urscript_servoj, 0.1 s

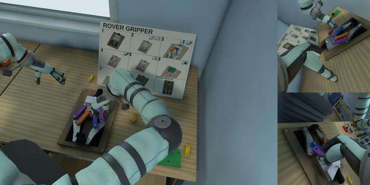R joints 89 38 -88 87 147 -75 -63, 422 -16 69, 2 -1 -100, -72 69 -2, 11, tips 14 27 104, 19 50 105, 4 51 105. L joints 22 54 -4 136 101 -103 35, 380 214 140, 0 0 -100, -66 75 0, 81, tips 13 10 103, 18 -89 104, 3 -90 105. Torso joints 243. Base. Camera 132 -392 785, 52 35 -78, 60 -80 4
servoj([1.5483, 0.6644, -1.5418, 1.5166, 2.5741, -1.3042, -1.0979]) # right
rq_move(220) # right
set_thumb([0.014, 0.027, 0.104]) # right
set_index([0.019, 0.050, 0.105]) # right
set_middle([0.004, 0.051, 0.105]) # right
servoj([0.3785, 0.9395, -0.0651, 2.3732, 1.7715, -1.7981, 0.6135]) # left
rq_move(0) # left
set_thumb([0.013, 0.010, 0.103]) # left
set_index([0.018, -0.089, 0.104]) # left
set_middle([0.003, -0.090, 0.105]) # left
set_torso([0.243])
set_base([0.000, 0.000, 0.0000])

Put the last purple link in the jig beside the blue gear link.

servoj([1.5365, 0.6593, -1.5328, 1.4955, 2.5937, -1.3177, -1.1145]) # right
rq_move(255) # right
set_thumb([0.016, 0.042, 0.099]) # right
set_index([0.018, 0.040, 0.101]) # right
set_middle([0.004, 0.045, 0.103]) # right
servoj([0.3789, 0.9387, -0.0659, 2.3721, 1.7709, -1.7982, 0.6133]) # left
set_middle([0.003, -0.089, 0.105]) # left
set_base([0.000, 0.000, -0.0002])
